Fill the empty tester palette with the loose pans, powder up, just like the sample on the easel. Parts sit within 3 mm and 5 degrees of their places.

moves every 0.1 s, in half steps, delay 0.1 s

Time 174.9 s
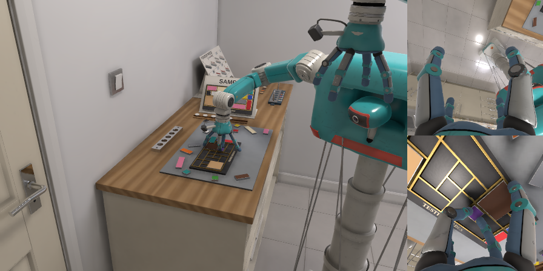C526 R524666568500600501528499596013t500486622i577500621m500512622r419500620e571599620 L576550410500600500431500572126t500573623i573500623m500427623r427500623e643523406

Rt500496501i514500490
Rm500505501
R500496500i507500495r496500497
R500488500r497500497
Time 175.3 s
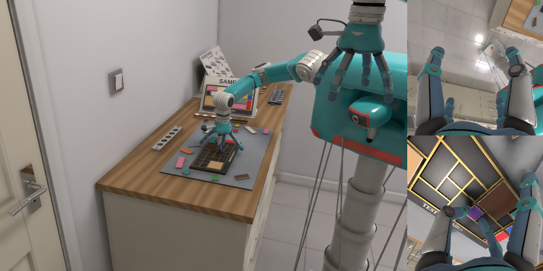C526 R524666568500600501528499596022t500482623i592500611m500517623r408500613e571599620 L576550410500600500431500572126t500573623i573500623m500427623r427500623e643523406

R499478502t500496500m500504500r497500497
R489472507500494500500m500504500r497500497
R474472513499488502500r498500498
R454482522498476499500
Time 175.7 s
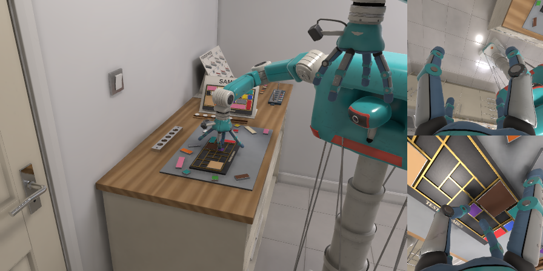C526 R523663568500600502526499596028t500479623i596500608m500520623r408500612e571597620 L576550410500600500431500572126t500573623i573500623m500427623r427500623e643523406

R436494533498466499500r498500498
R419498541500458500500r498500498
R413498546500454500500
R422502541500458500500
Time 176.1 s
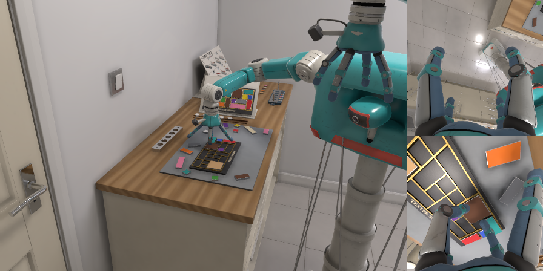C526 R509661575500600501504499600030t500478623i596500608m500522623r409500613e565593619 L576550410500600500431500572126t500573623i573500623m500427623r427500623e643523406

R437508532500466500500
R458514521500476503500r496500497
R479516511500486503500
R493510505
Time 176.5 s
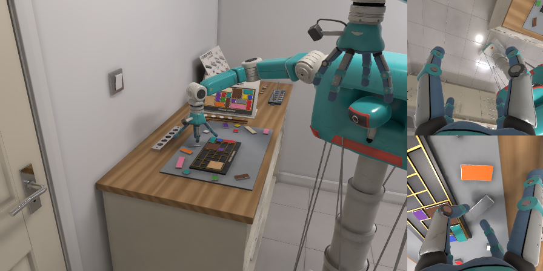C526 R495663582500600501479499598030t500478623i596500608m500522623r410500614e558593614 L576550410500600500431500572126t500573623i573500623m500427623r427500623e643523406

R499502502500498500500r497500497
Rr497500497
Rr497500497
R502498501
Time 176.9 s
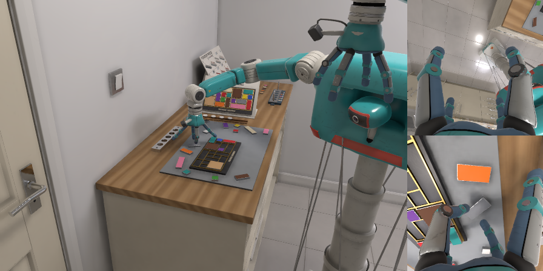C526 R494664582500600501476499597030t500478623i596500608m500522623r407500612e557594613 L576550410500600500431500572126t500573623i573500623m500427623r427500623e643523406

R498508506
R494518508
R495520506
R500514503
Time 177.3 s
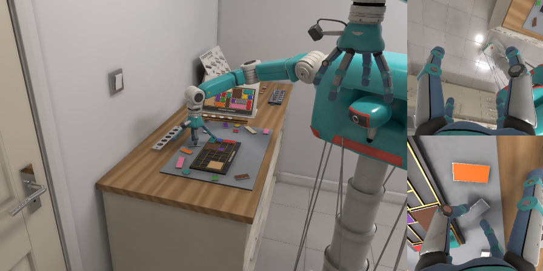C526 R493667583500600501476499597030t500478623i596500608m500522623r407500611e557595613 L576550410500600500431500572126t500573623i573500623m500427623r427500623e643523406

R502508501
Rt500505500m500496500
R500500500m500495500
Rt500506500
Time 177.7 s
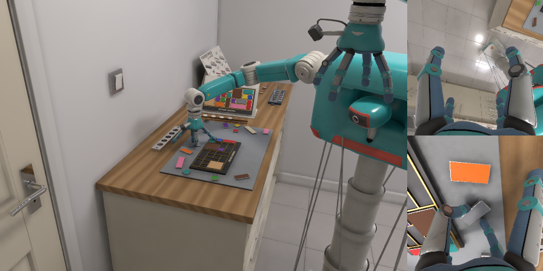C526 R494669583500600501476499597026t500480623i596500608m500520623r407500611e557596612 L576550410500600500431500572126t500573623i573500623m500427623r427500623e643523406

Rt500506500m500495500
Rt500505500m500495500
Rt500501500m500499500
Rt500504498i499500501m500494497r498500498
R502500501t500506496i496500503m500491495r501500500
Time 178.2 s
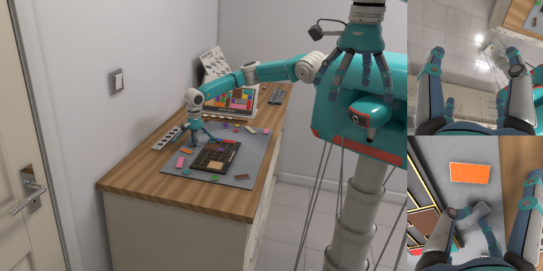C526 R493669583500600501476499597017t500486624i596500608m500516623r406500611e557596612 L576550410500600500431500572126t500573623i573500623m500427623r427500623e643523406

Rt500507497i495500504m500490496r502500502
Rt500506497i495500504m500491496r503500503
Rt500507497i495500504m500490495r504500503
R502494501i495500504m500489495r506500504
R502484501i494500504e503500502
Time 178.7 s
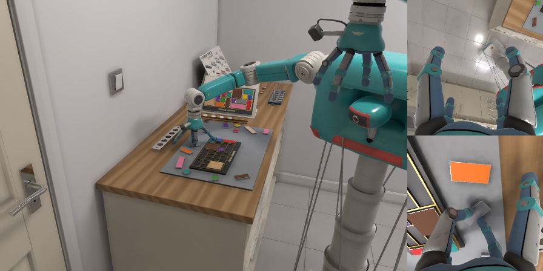C526 R494669583500600501476499597013t500488622i591500613m500514622r408500612e557596612 L576550410500600500431500572126t500573623i573500623m500427623r427500623e643523406

R499472502i494500504r505500504
R500464500500502500500i494500504r506500504
R506462499500510500500i494500503
R511466499500518500500
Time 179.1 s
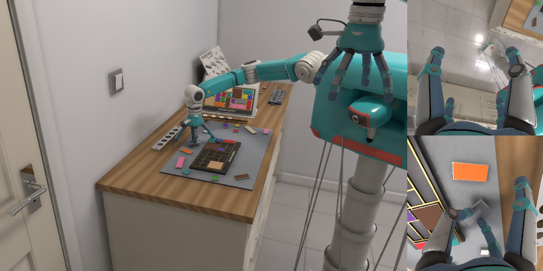C526 R494665583500600501476499597012t500488623i585500617m500514623r413500616e557594613 L576550410500600500431500572126t500573623i573500623m500427623r427500623e643523406

R518478499500534500500i497500502r504500502
R527490498500548500500i496500502r504500502
R535498497500560500500
R539498495500568500500i498500501r504500502e529512515
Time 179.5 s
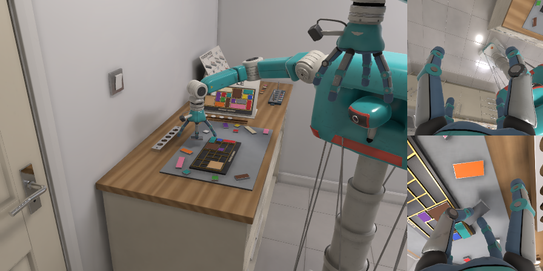C526 R497660583500600501500499600012t500488623i579500621m500514623r419500620e560592616 L576550410500600500431500572126t500573623i573500623m500427623r427500623e643523406

R541498494500572500500i498500500e532516515
R541498494500574500500e533518513
R539498495500574500500e531518512
R541498497500572500500e533518510
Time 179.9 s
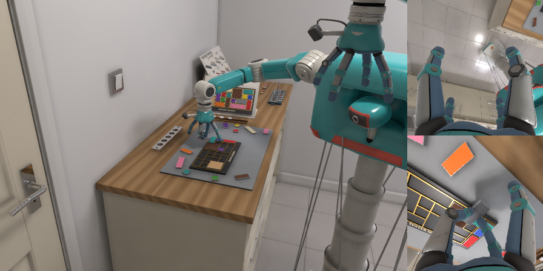C526 R506660581500600501549499587012t500488623i575500622m500514623r423500621e566595619 L576550410500600500431500572126t500573623i573500623m500427623r427500623e643523406

R541498494500572500500
R539498495500572500500
R539498495500572500500
R539498495500572500500
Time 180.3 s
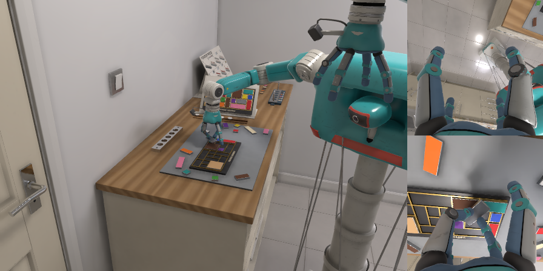C526 R514660580500600501587500550012t500488623i575500621m500514623r423500621e573599621 L576550410500600500431500572126t500573623i573500623m500427623r427500623e643523406

R541498494500572500500
R539500495500570500500
R534502496500562500500e532532498
R528506497500548500500
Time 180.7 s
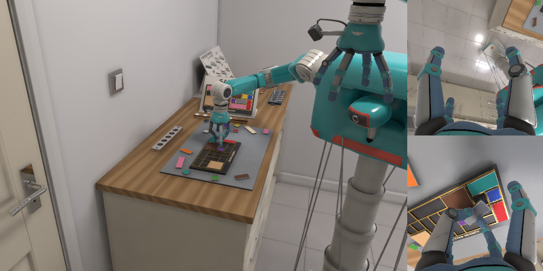C526 R522660579500600501600500499012t500488623i575500621m500514623r423500621e581603622 L576550410500600500431500572126t500573623i573500623m500427623r427500623e643523406

R518510496500532500500
R510512497501518498500
R506508499
R502502501500502500500
